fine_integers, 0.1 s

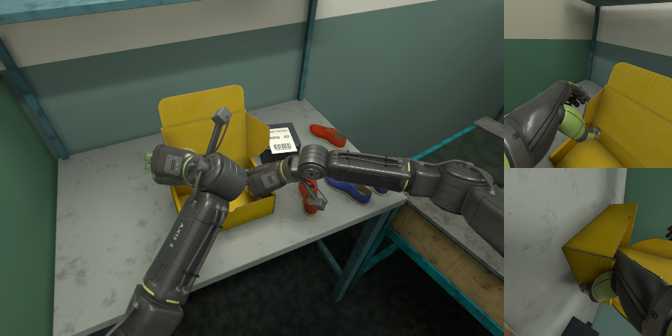R 640 -76 26, 69 -13 -71, 2 99 -17, 3, tips 15 34 124, 21 54 125, 5 52 123, -12 48 120, -28 51 109. L 652 118 205, 67 -27 -69, -52 -84 -18, 58, tips 15 -9 124, 21 -81 126, 4 -84 125, -12 -85 122, -28 -87 110. Base. Camera 150 196 657, 63 -33 -71, -46 -89 1
63982,-7623,2550,-640,23672,-2106,328,1502,3437,12364,2127,5373,12530,518,5156,12337,-1221,4844,12043,-2773,5111,10933,65204,11817,20540,27028,-8815,12174,5826,1462,-936,12442,2073,-8087,12576,447,-8436,12535,-1246,-8456,12155,-2770,-8694,10950,0,0,0

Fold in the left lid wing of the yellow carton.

63972,-7692,1997,-649,23565,-2192,0,1650,7124,10465,1887,3252,11437,507,4312,11880,-1097,4193,11691,-2764,5107,10934,65432,12004,20905,27136,-10154,12211,5788,1421,-937,12434,2088,-8010,12547,452,-8433,12533,-1242,-8476,12156,-2761,-8693,10951,9,4,3
